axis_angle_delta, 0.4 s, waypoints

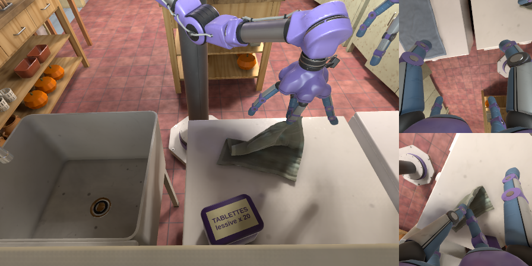R 737 -104 140, 0 0 -100, 71 -71 0, 0, tips 0 -8 183, 123 0 175, 0 10 184, -116 0 177. L 789 221 289, 10 10 -99, 2 -99 -10, 195, tips 0 110 179, 110 0 179, 0 -110 179, -110 0 179. Camera 994 -575 643, -55 32 -77, 54 84 -4

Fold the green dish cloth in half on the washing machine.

right position: -0.2 0.2 0.4; rotation: -0.06 0.94 -0.33 0.2; gripper: 0.0; thumb: 0.0 1.7 -0.9; index: 0.6 0.0 -0.4; middle: 0.0 -2.3 -1.2; ring: 0.0 0.0 0.0
left position: 0.0 0.0 0.0
